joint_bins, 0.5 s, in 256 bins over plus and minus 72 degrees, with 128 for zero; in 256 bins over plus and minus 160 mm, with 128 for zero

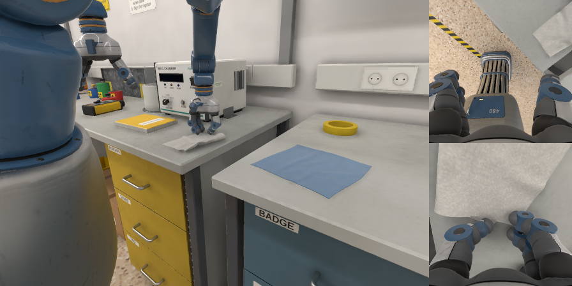R joints 26 63 10 66 -35 48 -57, 573 -343 904, 2 3 -100, 53 85 3, 20, tips 0 -22 116, 15 21 118, -15 21 118. L joints -43 49 -14 94 -8 49 129, 439 -85 1082, 0 0 -100, 0 -100 0, 115, tips 0 72 116, 15 -71 117, -15 -71 117. Torso joints 298. Camera -198 -318 1135, 93 -7 -35, -9 -100 -4

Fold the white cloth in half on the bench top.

128 128 128 128 128 128 128 20 128 133 125 128 125 126 128 124 126 128 128 128 128 128 128 128 255 128 128 128 128 128 128 128 128 128 128
